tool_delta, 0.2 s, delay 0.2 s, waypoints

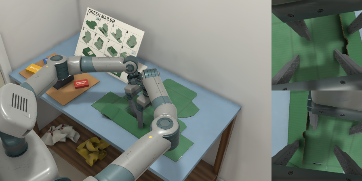R 63 1197 1113, -1 100 0, 66 0 75, 110. L 46 1219 1189, 27 94 -23, -66 0 -75, 110. Base. Camera 1237, 0 67 74, 100 0 0

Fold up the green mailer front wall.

R493492490493499500499 L492500522500499499501 B500500500
